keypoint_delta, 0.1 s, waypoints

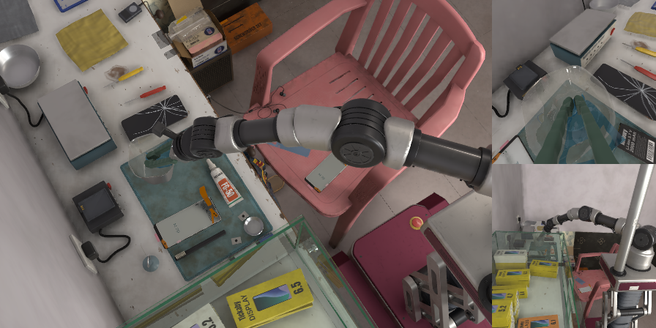R -264 1472 557, -60 79 11, 18 0 98, 1. Camera 2442, -2 94 35, 100 2 0

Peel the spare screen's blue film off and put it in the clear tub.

R500504500503501504502501496
